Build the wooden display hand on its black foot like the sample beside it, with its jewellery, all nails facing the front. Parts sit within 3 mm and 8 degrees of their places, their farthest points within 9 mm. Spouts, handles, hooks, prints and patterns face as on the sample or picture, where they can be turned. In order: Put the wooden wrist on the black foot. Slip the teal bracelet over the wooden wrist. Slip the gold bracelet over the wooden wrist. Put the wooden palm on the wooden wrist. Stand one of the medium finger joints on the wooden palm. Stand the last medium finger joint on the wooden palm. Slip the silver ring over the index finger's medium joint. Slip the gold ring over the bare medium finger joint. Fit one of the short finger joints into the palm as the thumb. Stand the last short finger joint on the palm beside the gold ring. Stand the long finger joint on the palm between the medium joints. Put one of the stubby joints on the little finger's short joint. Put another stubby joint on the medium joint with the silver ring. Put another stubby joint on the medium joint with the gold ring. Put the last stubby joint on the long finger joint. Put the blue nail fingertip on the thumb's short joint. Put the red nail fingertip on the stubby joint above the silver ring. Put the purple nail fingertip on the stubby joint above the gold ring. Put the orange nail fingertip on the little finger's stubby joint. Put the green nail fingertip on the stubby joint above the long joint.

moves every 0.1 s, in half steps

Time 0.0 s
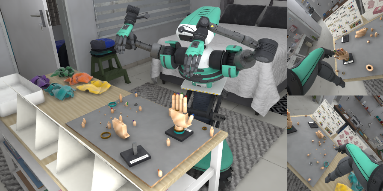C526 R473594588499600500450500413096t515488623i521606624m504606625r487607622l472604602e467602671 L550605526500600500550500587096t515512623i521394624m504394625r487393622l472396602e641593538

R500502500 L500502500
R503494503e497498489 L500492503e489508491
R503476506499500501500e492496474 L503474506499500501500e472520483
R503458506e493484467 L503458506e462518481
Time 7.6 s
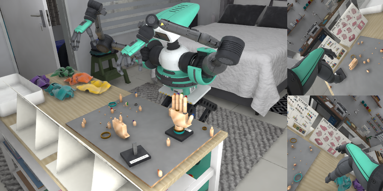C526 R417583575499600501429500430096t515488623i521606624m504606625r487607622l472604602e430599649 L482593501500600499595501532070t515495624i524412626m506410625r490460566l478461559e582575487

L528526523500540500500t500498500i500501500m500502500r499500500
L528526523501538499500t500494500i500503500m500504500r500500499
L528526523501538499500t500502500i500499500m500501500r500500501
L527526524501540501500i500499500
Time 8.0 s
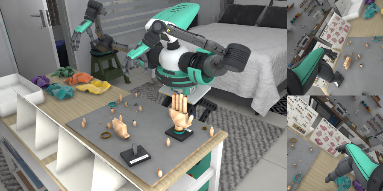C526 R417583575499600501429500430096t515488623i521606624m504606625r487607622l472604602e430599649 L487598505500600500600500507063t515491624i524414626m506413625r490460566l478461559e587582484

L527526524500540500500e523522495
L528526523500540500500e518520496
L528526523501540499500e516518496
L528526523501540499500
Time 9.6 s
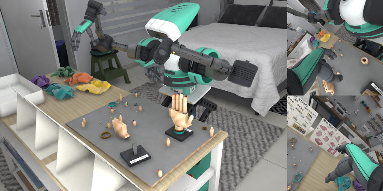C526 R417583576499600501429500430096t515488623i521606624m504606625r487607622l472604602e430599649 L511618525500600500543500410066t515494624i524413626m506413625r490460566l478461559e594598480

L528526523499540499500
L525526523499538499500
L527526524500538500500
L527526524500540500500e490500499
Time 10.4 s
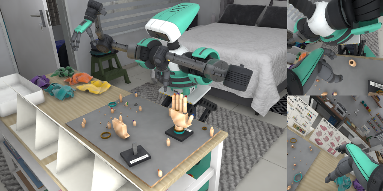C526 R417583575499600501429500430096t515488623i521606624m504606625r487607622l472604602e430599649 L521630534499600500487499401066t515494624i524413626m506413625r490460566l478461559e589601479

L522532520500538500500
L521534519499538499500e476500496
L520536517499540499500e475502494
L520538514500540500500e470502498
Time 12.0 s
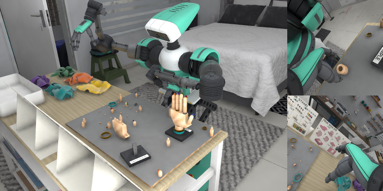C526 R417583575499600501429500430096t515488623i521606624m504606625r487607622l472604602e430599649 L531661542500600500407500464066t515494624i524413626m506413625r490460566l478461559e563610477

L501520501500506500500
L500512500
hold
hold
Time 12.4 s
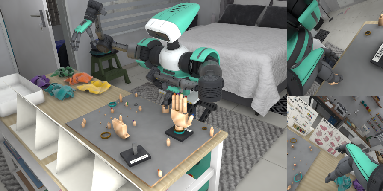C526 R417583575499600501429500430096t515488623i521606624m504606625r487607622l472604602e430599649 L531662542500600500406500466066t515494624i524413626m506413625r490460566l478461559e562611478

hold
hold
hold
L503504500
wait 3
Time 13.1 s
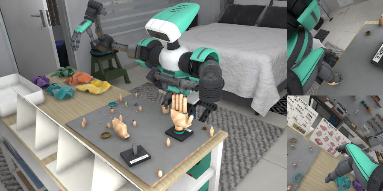C526 R417583575499600501429500430096t515488623i521606624m504606625r487607622l472604602e430599649 L531663542500600500406500465066t515494624i524413626m506413625r490460566l478461559e563611477

L499478501500492500500
L493456507500482500500e508470500
L476452527500472500500e486466506
L457470548499468501500e459476510
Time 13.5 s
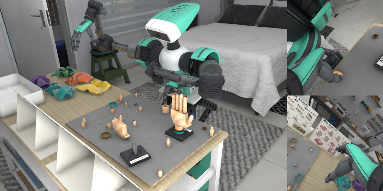C526 R417583575499600501429500430096t515488623i521606624m504606625r487607622l472604602e430599649 L528655546500600499412500452066t515494624i524413626m506413625r490460566l478461559e562607478

L456506549500468500500e456496510
L467538538501470501500e473510507
L483548520501478501500e493516501
L496542507501488501500e500512500
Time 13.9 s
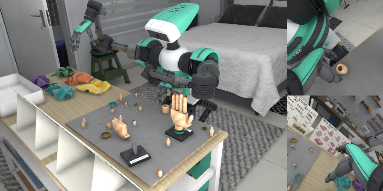C526 R416583575499600501429500430096t515488623i521606624m504606625r487607622l472604602e430600648 L522661552500600499422499437066t515494624i524413626m506413625r490460566l478461559e556608479

L501528501e504508499
L501516501
hold
L500504500
hold
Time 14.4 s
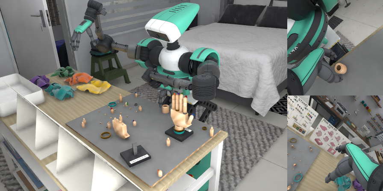C526 R417583576499600501429500430096t515488623i521606624m504606625r487607622l472604602e430600648 L522663552499600500423499436066t515494624i524413626m506413625r490460566l478461559e556610479

hold
L499514499t500495500i500504500m500505500
L497524500
L497530500t500495500i500504500m500505500
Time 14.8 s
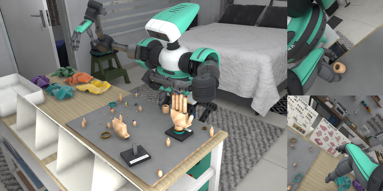C526 R417583575499600501429500430096t515488623i521606624m504606625r487607622l472604602e430600648 L522666552499600500423499436058t515490624i524416626m506417625r490460566l478461559e556611479

L497528500499498501500t500496500i500505500m500505500
L500524500t500496500i500505500m500505500
L500516500500500500500t500496500i500505500m500505500
L500508500t500496500i500505500m500505500
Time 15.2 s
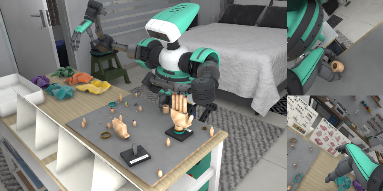C526 R417583576499600501429500430096t515488623i521606624m504606625r487607622l472604602e430600648 L521670552499600499423499436048t515485624i524422626m506423625r490460566l478461559e555614479

Lt500496500i500505500m500505500
Lt500496500i500505500m500505500
Lt500496500i500506500m500505500
Lt500496500i500506500m500505500
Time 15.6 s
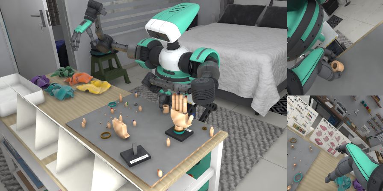C526 R417583575499600501429500430096t515488623i521606624m504606625r487607622l472604602e430600648 L521670552499600499423499436037t515481625i524429626m506429625r490460566l478461559e555614479

Lt500496500i500506500m500505500
Lt499500500i500506500m501500500
Lt500498499i500502499m500501499
Lt501484497i499506498m500507497r500500498l501500499
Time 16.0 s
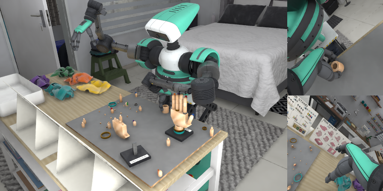C526 R417583575499600501429500430096t515488623i521606624m504606625r487607622l472604602e430600648 L521670552499600499423499436035t515481625i524433626m507430625r490460566l478461559e555614479

Lt503471492i498511496m499513495r500500497l501500497
L500498500500498500500t503473493i498512497r500500497
L500476497500494500500i498513496r500500497l501499497
L499450493500488500500t502475493r500500497e521468496
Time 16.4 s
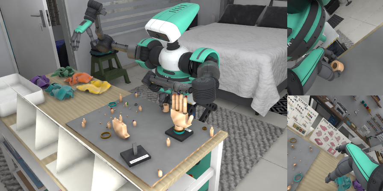C526 R417583575499600501429500430096t515488623i521606624m504606625r487607622l472604602e430600648 L521667552499600499425499434031t515478624i524433625m506432625r490460562l479461556e556613479

L492430477500478500500m500512496r500500497l501499498e538458493
L483422460500468500500r500500497l500500498
L474438436500464500500t502473492i498514496m500513496l500500498
L465460416500462500500t503470490i498516495m500514495r500499497l500500498
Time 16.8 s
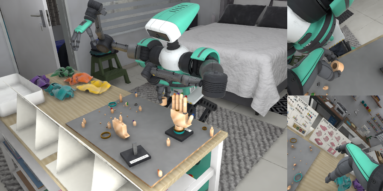C526 R417583576499600501429500430096t515488623i521606624m504606625r487607622l472604602e430599649 L517652542499600499442499419031t515478624i523433625m506432625r490460559l479460553e566607477

L460478405500462500500t503467489i498517495m500516494l500499498e552492496
L460486402500462500500t503465487i498518494e541492499
L460490402499464499500m499517493r499499498l500499499e530498499
L460490402499464499500l500499499e520498500
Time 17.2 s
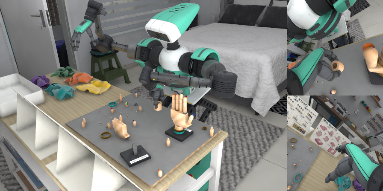C526 R417583576499600501429500430096t515488623i521606624m504606625r487607622l472604602e429600648 L509649522500600500466500406030t515477624i524433625m506432625r490459557l478459551e575606476

L458490404497464500500e514496500
L460490402499462501500t504466488r500498499e507492501
L460492402499462501500
L458490401499462501500
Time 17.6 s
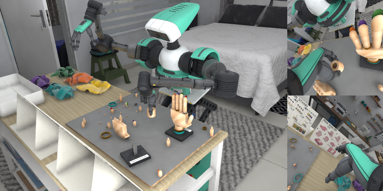C526 R417583575499600501429500430096t515488623i521606624m504606625r487607622l472604602e430599649 L500646501499600500492500400030t515477624i524433625m505432625r490457556l478458551e577606477

L458492404499464499500
L458490404499464499500
L458492404497464500500e475486503
L460492405499462501500
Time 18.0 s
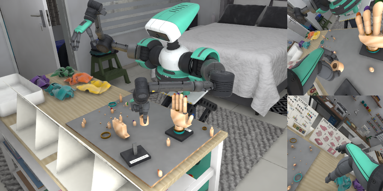C526 R417583575499600501429500430096t515488623i521606624m504606625r487607622l472604602e430599649 L492644481500600500519500402030t515477624i524433625m505432625r490457556l478458551e573606477

L458490404499462501500
L460492405499464501500
L464506415497466500500
L471522430497470500500
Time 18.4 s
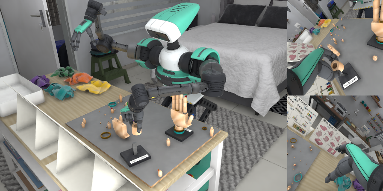C526 R417583575499600501429500430096t515488623i521606624m504606625r487607622l472604602e430599649 L484643462500600500544500410030t515477624i524433625m505432625r490457556l478458551e564605478

L481534457497480500500
L490536482497488500500e496500501
L497526497e506498500
L499514501
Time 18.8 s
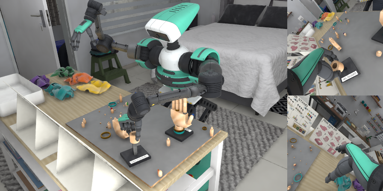C526 R417583575499600501429500430096t515488623i521606624m504606625r487607622l472604602e430599648 L482648458500600499550499414030t515477624i524433625m505432625r490457556l478458551e562607478

hold
hold
L501502501
hold
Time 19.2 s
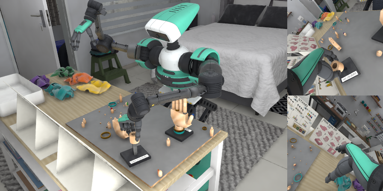C526 R417583575499600501429500430096t515488623i521606624m504606625r487607622l472604602e430600648 L482649458500600499550499414030t515477624i524433625m505432625r490457556l478458551e562607478

hold
Lt505466488i497519494
L497504503
L496508504499500501500
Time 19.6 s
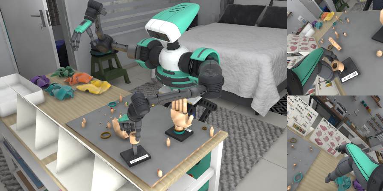C526 R417583575499600501429500430096t515488623i521606624m504606625r487607622l472604602e430600648 L482649458500600499550499414030t516477624i524433625m505433625r490457556l478458551e562607478

L496510504
L499512501
L500512500
L500512500
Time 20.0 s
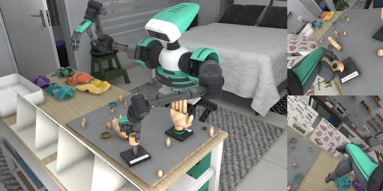C526 R417583575499600501429500430096t515488623i521606624m504606625r487607622l472604602e430600648 L481651459499600498550499414030t516477624i524433625m505433625r490457556l478458551e562608478

L501510501
L503514500
L501514499
L500516500t502466488m501515494
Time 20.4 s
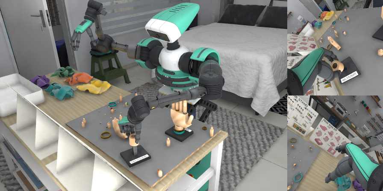C526 R417583576499600501429500430096t515488623i521606624m504606625r487607622l472604602e430600648 L482652459499600498550499414030t516477624i524433625m505433625r490457556l478458551e562609478

L500500500
hold
hold
L501500501
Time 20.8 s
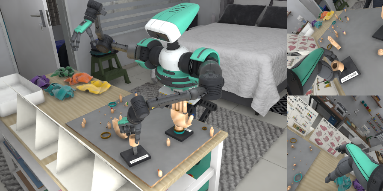C526 R416583575499600501429500430096t515488623i521606624m504606625r487607622l472604602e430600648 L482652459500600498550499414030t515477624i524433625m506432625r490457556l478458551e562609478

hold
hold
L503504500500500503500
L504506501501500504500
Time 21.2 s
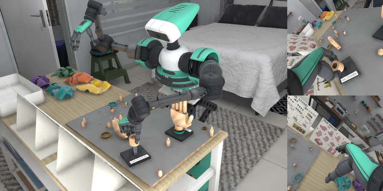C526 R417583575499600501429500430096t515488623i521606624m504606625r487607622l472604602e430599648 L482652459498600498550500414030t514477624i524433625m506432625r490457556l478458551e563609477

L504510501
L499512501
L497514500
L499516499t505466487i497519493
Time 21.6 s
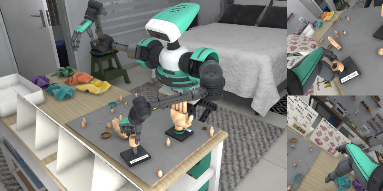C526 R417583576499600501429500430096t515488623i521606624m504606625r487607622l472604602e430600648 L482653459497600499550500414030t514477624i524433625m506432625r490457556l478458551e563609477

L501518499
L501520499
L503520500
L503518500
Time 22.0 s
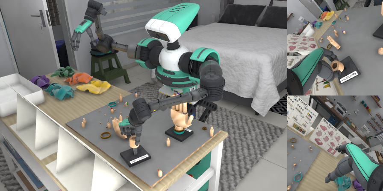C526 R417583576499600501429500430096t515488623i521606624m504606625r487607622l472604602e430600648 L482655459497600499550501414030t514477624i524433625m506432625r490457556l478458551e563610477

hold
L500512500
hold
Lt506466488
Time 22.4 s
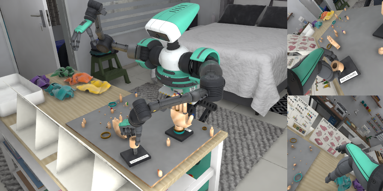C526 R417583576499600501429500430096t515488623i521606624m504606625r487607622l472604602e430600648 L482655459497600499550501414030t514478624i524433625m506432625r490457556l478458551e563610477

L501512499
L501522499
L500532500500500497500
L500540500501500496500
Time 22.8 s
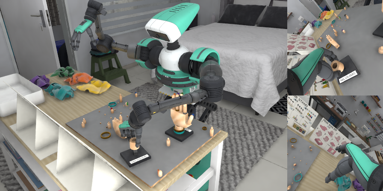C526 R417583576499600501429500430096t515488623i521606624m504606625r487607622l472604602e430600648 L481657459498600499550500414030t515478624i524433625m506433625r490457556l478458551e563611477

L501542499
L503542500501500496500
L503540500
L503536500
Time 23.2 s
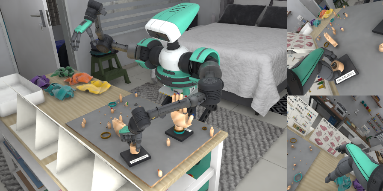C526 R417583576499600501429500430096t515488623i521606624m504606625r487607622l472604602e430600648 L481663459499600500551500414030t515478624i524433625m506432625r490457556l478458551e562614477

L503530500
L503526500
L504526499
L503526500
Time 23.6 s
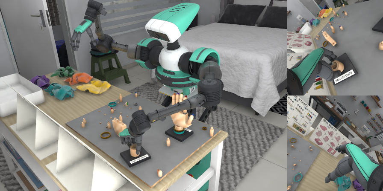C526 R417583576499600501429500430096t515488623i521606624m504606625r487607622l472604602e430600648 L481666458499600500551500414030t515478624i524433625m506433625r490457556l478458551e562615477

L503524500
L503522500
hold
hold
L503512500e499492499
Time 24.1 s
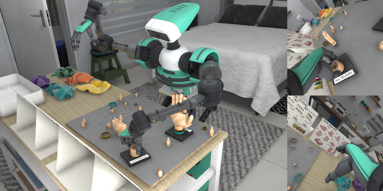C526 R417583576499600501429500430096t515488623i521606624m504606625r487607622l472604602e430600648 L481666459499600500551500414030t515478624i524434625m506433625r490457556l478458551e562616478

L503504500
L503504500
L503504500
hold
hold
